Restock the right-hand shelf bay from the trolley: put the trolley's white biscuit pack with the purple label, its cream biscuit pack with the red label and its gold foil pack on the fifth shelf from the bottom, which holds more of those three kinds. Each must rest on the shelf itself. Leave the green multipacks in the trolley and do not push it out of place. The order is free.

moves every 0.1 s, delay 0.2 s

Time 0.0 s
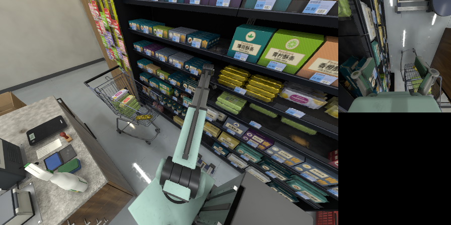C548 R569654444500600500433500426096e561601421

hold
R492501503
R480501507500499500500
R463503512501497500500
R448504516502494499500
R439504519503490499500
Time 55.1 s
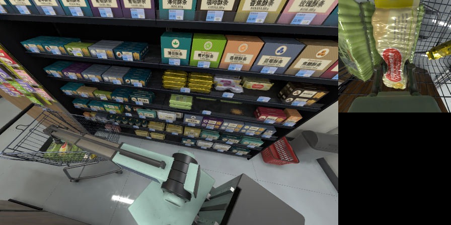C548 R271735368488599499599512512035e300672360

R501462500
R501477500
R500488500
hold
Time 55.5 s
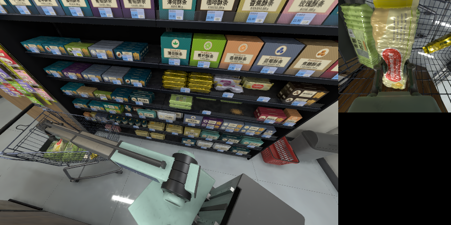C548 R271721368488599499599512512035e301660360

hold
hold
hold
hold
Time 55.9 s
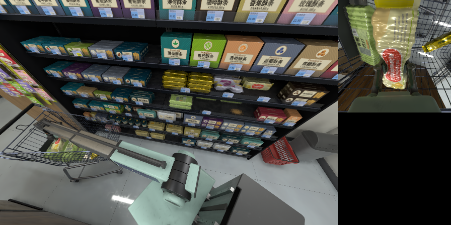C548 R271719368488599499599512512035e301659360

hold
hold
hold
R508489501
R517478504500501500500
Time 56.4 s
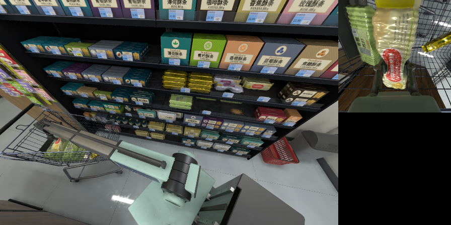C548 R271719368488599499599512512035e301659360

R532466509500503501500
R544461515500504501500
R554462520500506501500
R560466522499506501500
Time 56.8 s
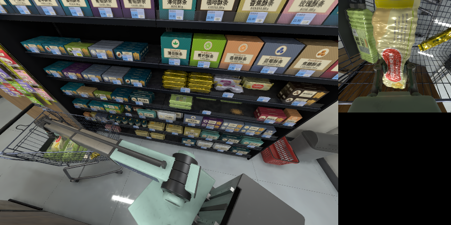C548 R279710370487599499599513509035e310651362

R562469523499507501500
R563471523499507501500
R564473522500508501500
R565475522500508501500
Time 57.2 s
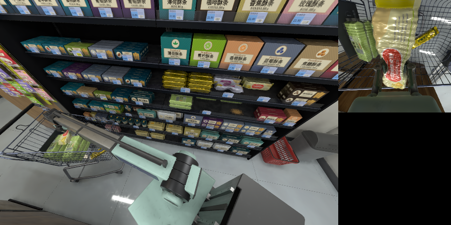C548 R300699378486599499599514502035e330641368

R565476521500508501500
R566478520500508501500
R567479519499508501500
R568479518499508501500
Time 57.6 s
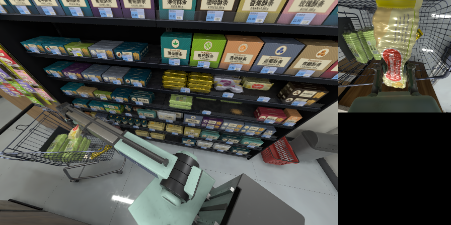C548 R321691385484599500598516492035e352634373

R568479517500508501500
R568480515500508501500
R569482514500509501500
R569482513500509501500
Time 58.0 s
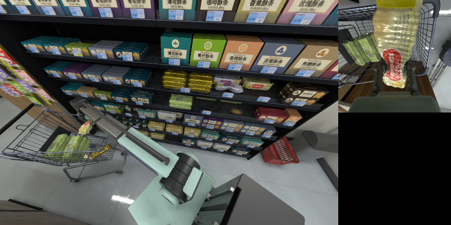C548 R347684392483598501597517482035e374628376

R570482512500509501500
R570482510500509501500
R570484508499509501500
R570484507499509501500
